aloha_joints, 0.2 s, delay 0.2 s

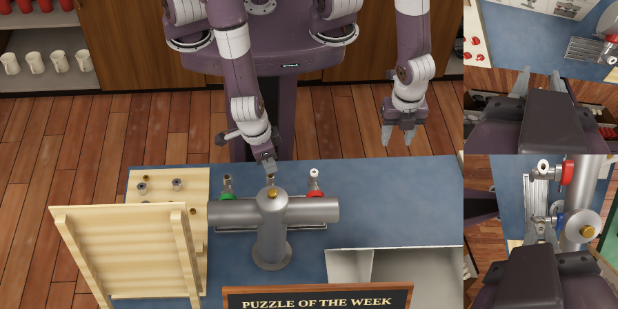R joints -23 30 26 101 35 24 -111, 384 8 273, -6 23 -97, 98 20 -1, 19. L joints 23 16 28 113 -1 24 -23, 352 316 317, -1 0 -100, -1 -100 0, 44. Torso joints 839. Base. Camera 1235 -33 1326, -64 -4 -76, 0 100 -5
[0.406, 0.280, 0.480, 1.972, -0.010, 0.414, -0.408, 0.47, -0.408, 0.530, 0.455, 1.771, 0.616, 0.416, -1.936, 0.20, 0.839, 0.000, 0.000, 0.000]

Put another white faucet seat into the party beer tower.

[0.406, 0.280, 0.480, 1.972, -0.011, 0.414, -0.408, 0.47, -0.410, 0.542, 0.466, 1.758, 0.631, 0.407, -1.951, 0.00, 0.839, 0.000, 0.000, 0.000]
